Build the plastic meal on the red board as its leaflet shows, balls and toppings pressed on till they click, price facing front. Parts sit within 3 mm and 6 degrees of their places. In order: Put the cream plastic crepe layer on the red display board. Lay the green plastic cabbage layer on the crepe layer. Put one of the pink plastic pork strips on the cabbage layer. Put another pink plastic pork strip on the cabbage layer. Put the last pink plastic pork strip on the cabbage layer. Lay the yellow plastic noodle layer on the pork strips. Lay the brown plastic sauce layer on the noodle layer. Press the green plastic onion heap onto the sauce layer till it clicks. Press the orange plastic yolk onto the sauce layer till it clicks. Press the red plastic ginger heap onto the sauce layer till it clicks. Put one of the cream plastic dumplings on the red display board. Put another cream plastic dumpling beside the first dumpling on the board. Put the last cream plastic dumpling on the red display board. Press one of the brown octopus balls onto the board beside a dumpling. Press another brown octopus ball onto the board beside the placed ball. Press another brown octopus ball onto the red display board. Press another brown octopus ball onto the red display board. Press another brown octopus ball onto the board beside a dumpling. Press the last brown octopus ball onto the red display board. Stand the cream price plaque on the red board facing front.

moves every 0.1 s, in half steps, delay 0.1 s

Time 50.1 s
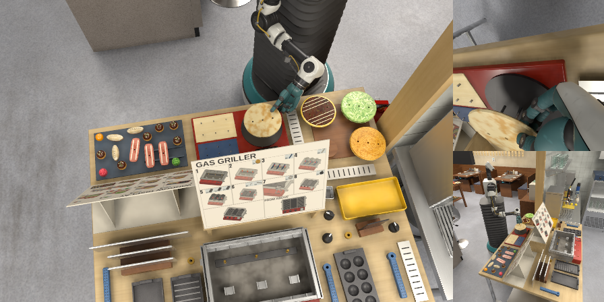C568 R538862440432500427498600502000t515538624i523553624m507553624r490543556l478541551e533841537

R503504497
R504504501
hold
R503500505
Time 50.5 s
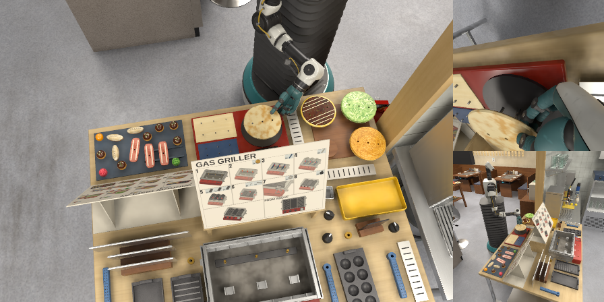C568 R538863439431500427497600502000t515538624i523553624m507553624r490543556l478541551e534841537

R501500504
R499500504
R498498501
R498498499
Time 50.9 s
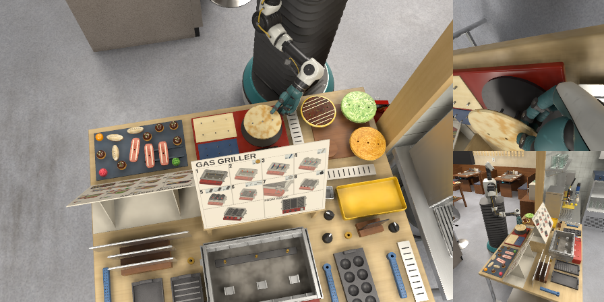C568 R538864440431500427497600502000t515538624i523553624m507553624r490543556l478541551e534841537

R501498498
R501500498
R502500499
R502504501
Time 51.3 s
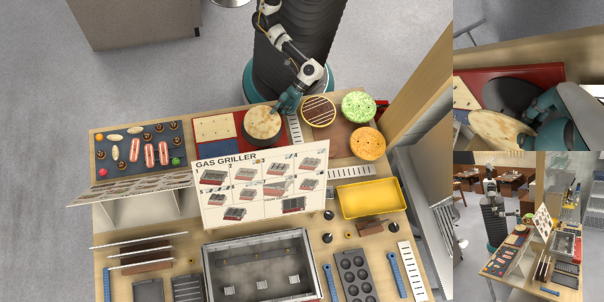C568 R538864439431500427497600502000t515538624i523553624m507553624r490543556l478541551e534841537

R502506501
hold
hold
hold
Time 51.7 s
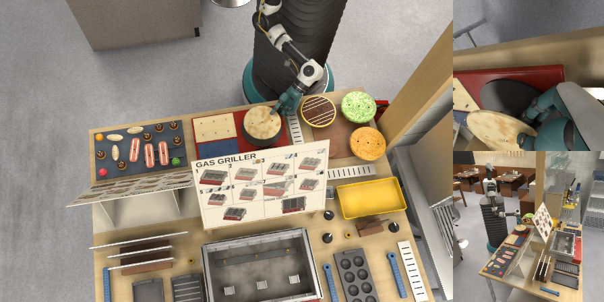C568 R538865439431500427497600502000t515538624i523553624m507553624r490543556l478541551e534841537

R501492498
R501488496
R502490499
R504492501m499494497
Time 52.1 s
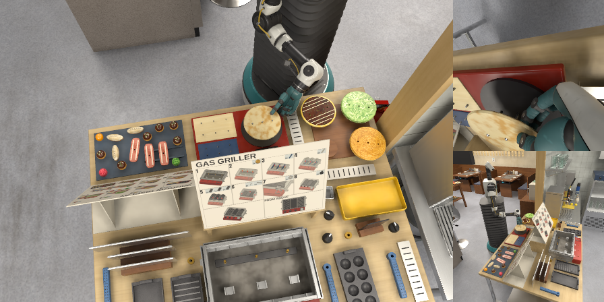C568 R538865439431500427498600502000t515538624i523553624m507553624r490543556l478541551e534841537

R503496503
R501498504
R499498504
R498496501
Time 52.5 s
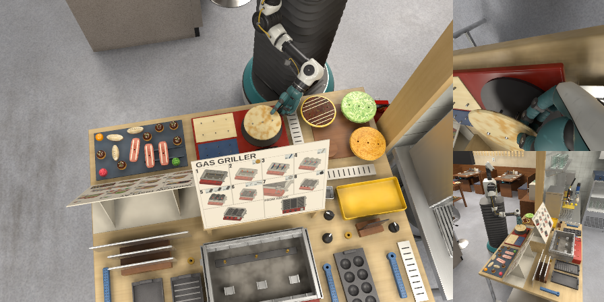C568 R538864440432500427498600502000t515538624i523553624m506553623r490543556l478541551e534841537

R498498499
R499498498
R501498496
R503498497
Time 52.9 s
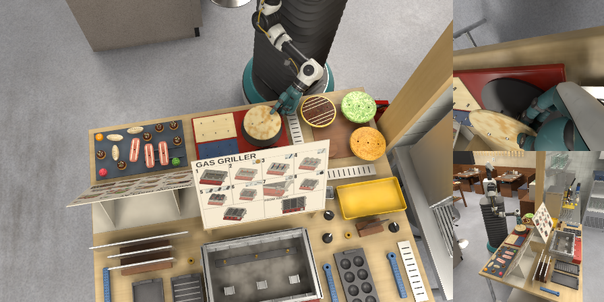C568 R538865439431500427498600502000t515538624i523553624m506553623r490543556l478541551e534841537

R504498499
hold
R503496503
hold
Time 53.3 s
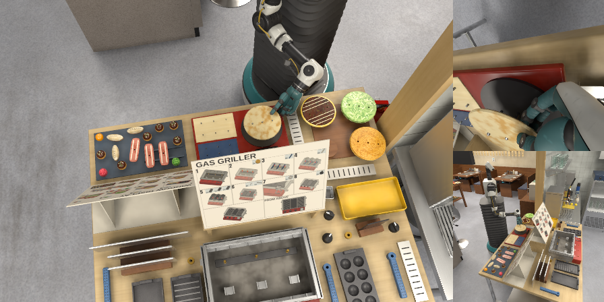C568 R538865439431500427497600502000t515538624i523553624m506553623r490543556l478541551e534841537

R499498504
R498498501
R498498499
R499498498
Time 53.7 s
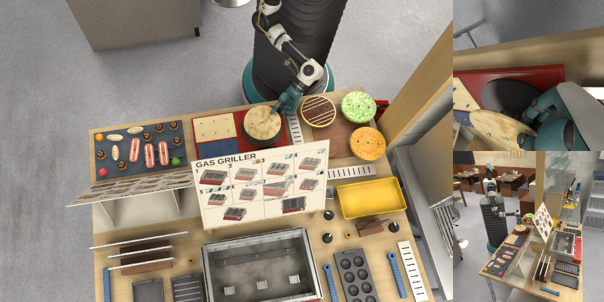C568 R538865440432500427498600502000t515538624i523553624m506553623r490543556l478541551e534841537

R501500498
R502500499
hold
R502498501
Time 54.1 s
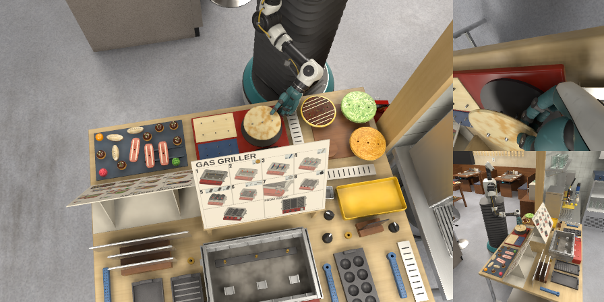C568 R538865439431500427497600502000t515538624i523553624m506553623r490543556l478541551e534841537

hold
hold
R500502500511500490500t502514495i500495498m500497499
R500506500520500478500t501511496i500497499m500498500
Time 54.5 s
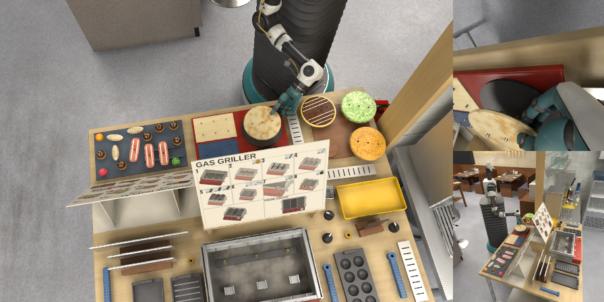C568 R538866439431500427498600502000t515538624i523553624m506553623r490543556l478541551e534841537

R499506498526500474500t501509497i500498499m500499500
R499508498528500474500t501508498i500498500
R499506498528500474500t501507498
R499504498528500474500t500506498
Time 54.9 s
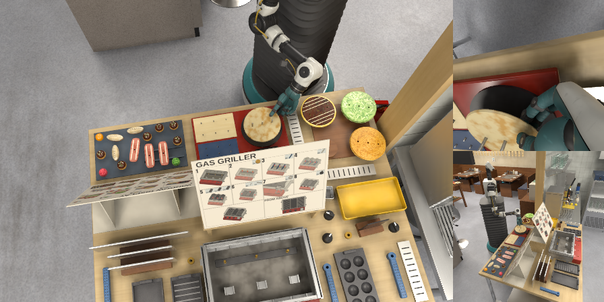C568 R538869439434525429515597520001t516538624i524555625m506554624r490543556l478541551e528838531

R497504497528500472500t500505498
R497502497528500472500t500504499
R497500497530500475500
R497500497527500476500r500500501
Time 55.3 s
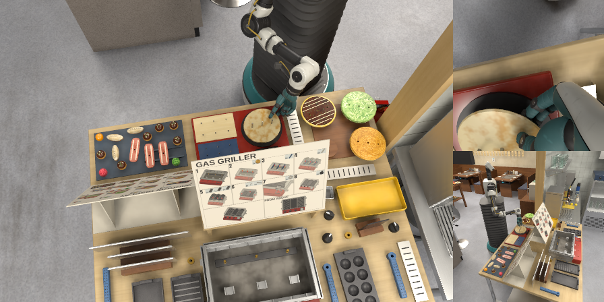C568 R538871439441549436532587538002t516538624i524555625m506555625r490543556l478541551e519831522

R499498498519502484500
Rt500504499
hold
R500498500501500498500
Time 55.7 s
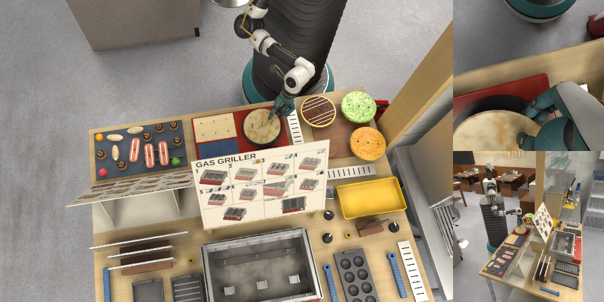C568 R538871439445561442540579546003t516538624i524556626m506555625r490543557l478541551e515827518

Rl501500501
hold
hold
R500498500505500495500t500502499i499498499m500498499
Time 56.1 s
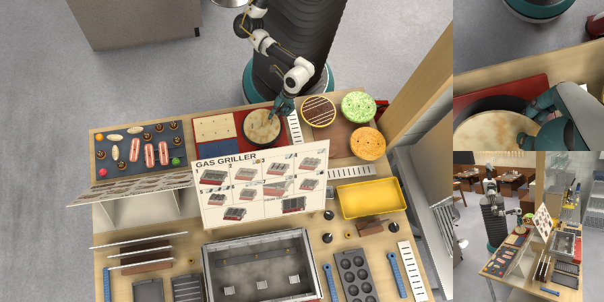C568 R538871439446561442540579546003t516538624i524556626m506556625r490543557l479541552e515827518

R500498500511500489500t500501500i500499500m500499500l500500499
R500496500516500486500t500498500i500502500m500502500
R501496502516500488500t500496500i500504500m500504500
R508496508511500490500t500490500i500509499m500510499r500500502l500499501
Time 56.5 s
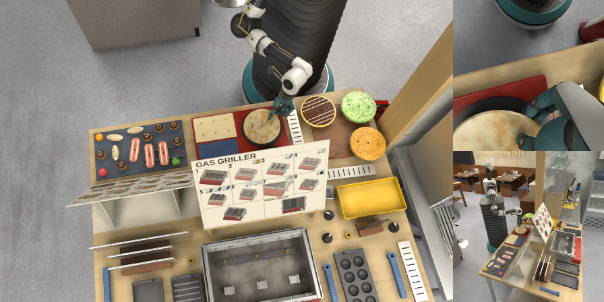C568 R538871439450569447545573552007t516536624i525559626m507557625r490543557l478541551e511822515

R515496514t500489500i500509499m500509500r500498503l501497503
R518496519503500497500t500494500i499506499r500497504l501498505
R518498519t499499500i499501500m500504501r500499503
R516496519502500499500i499499500m500502500r500500502
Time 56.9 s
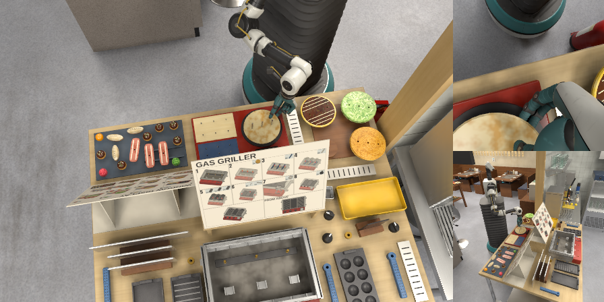C568 R540871442453573450548569555025t516527624i524567625m507566625r490540561l479539555e510822515

R516494517502500499500m500501500r500500502l500500502
R515478514500500500500i500499500m500499500r500500502
R515460512497500503500r500500502l500500502
R511444511494500507500r500500502
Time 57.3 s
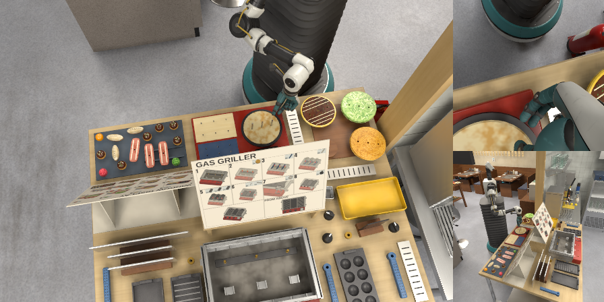C568 R543869445453573450548568555024t515527624i524566625m507567625r490540563l478539557e510823516

R510442511492500506500r500500502l501500502
R506460508495500505500r500500502
Rl500500501
R502496501
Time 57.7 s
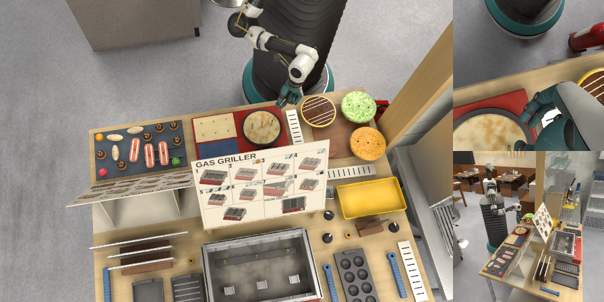C568 R545860447451569447545572552024t515527624i524566625m507566625r490540566l479539560e509821515

hold
hold
B498501504
B491504516
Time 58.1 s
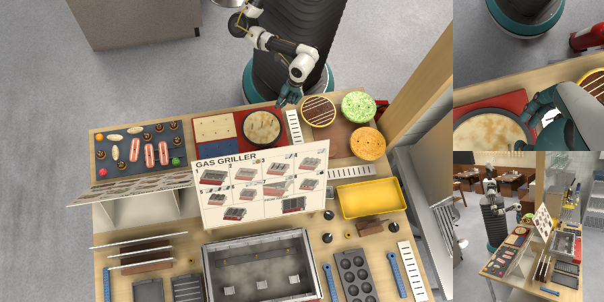C568 R545860446451569447545572552024t515527624i524566625m507566625r490540566l478539560e510822515

B481508532
B471511547
B465513559
B460515566
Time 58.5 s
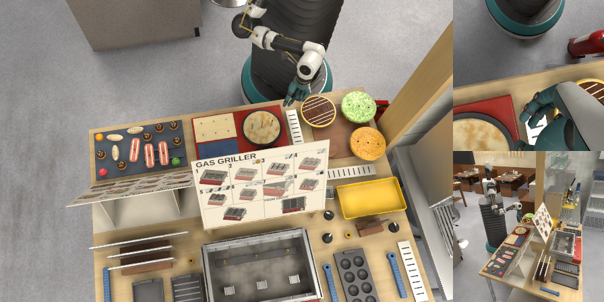C568 R557860452457569443539572557024t515527624i524566625m507566625r490540566l478539560e515821517

B459515568
B461514565
B466513558
B473511547
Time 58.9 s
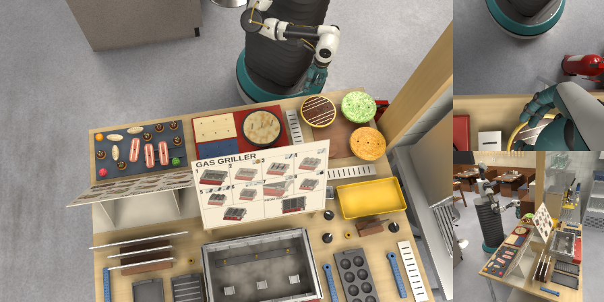C568 R576859467469569435528572563024t515527624i524566625m507566625r490540566l478539560e523822522

B481507532
B491503514
hold
hold
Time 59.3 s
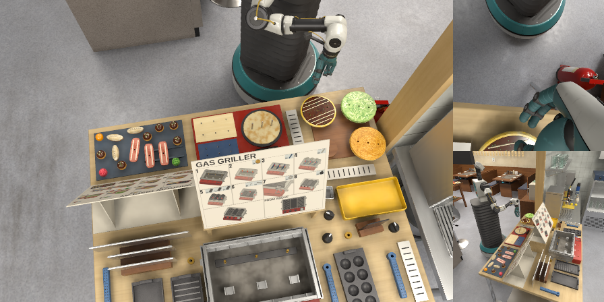C568 R583859474474569433523572565024t515527624i524566625m507566625r490540566l478539560e526822523

hold
hold
hold
hold
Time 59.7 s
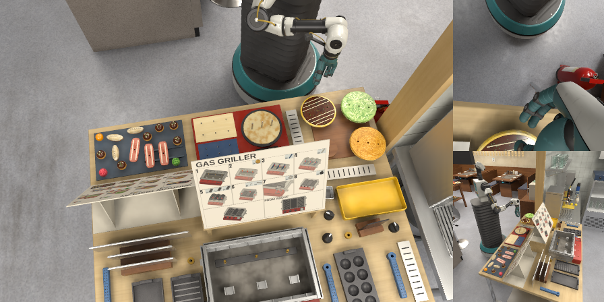C568 R584860473474569433523572566024t515527624i524566625m507566625r490540566l478539560e525822523

hold
hold
R532500498500498500500t500494500i500506500m500506500
R563500496498494499500t500493500i500507500m500507500
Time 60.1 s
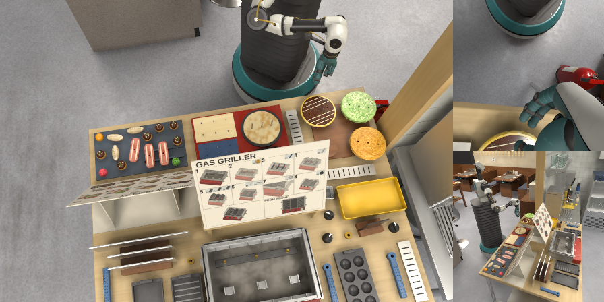C568 R583860473474569433523572565024t515527624i524566625m507566625r490540566l478539560e528823524

R596502497498490499500
R611502496496488501500
R619502497496488501500
R619502497496488499500
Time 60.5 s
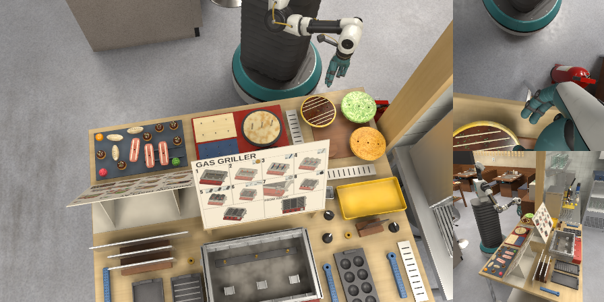C568 R603861472479569430519573566037t515521624i524573625m507573625r490540566l478539560e557833534

R617500496496486499500
R611500494496486499500
R594500498498490499500
R565498499498494499500
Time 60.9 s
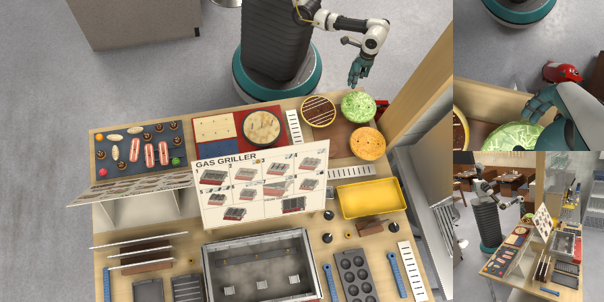C568 R626862470485567428513574566038t515521624i524573625m507573625r490540566l478539560e580828539

R533498501498496499500
R510496501
hold
hold
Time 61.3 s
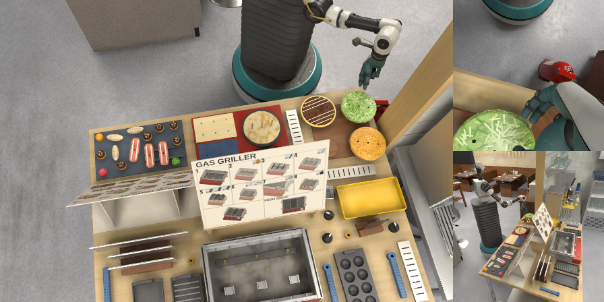C568 R632862470486567427512574566038t515521624i524573625m507573625r490540566l478539560e584827540

hold
R498516501
R496534499
R494540498499498498500
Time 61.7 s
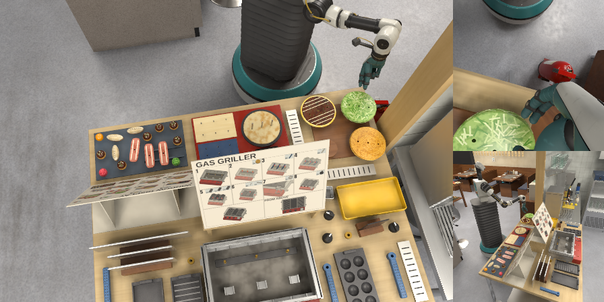C568 R632864470486567427512574566038t515521624i524573625m507573625r490540566l478539560e584827540

R495532497499498498500
R496526499
R499520498
R497512495
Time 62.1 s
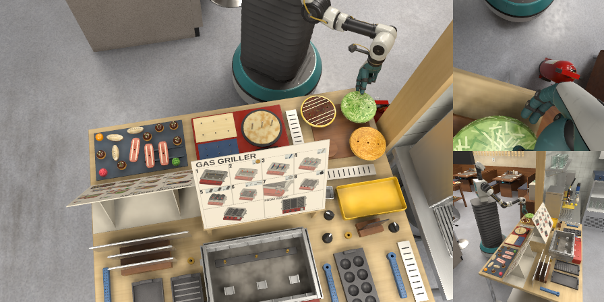C568 R632871469487567427512574566038t515521624i524573625m507573625r490540566l478539560e582828540

R497504489
R495498486
R496496484
R496496484
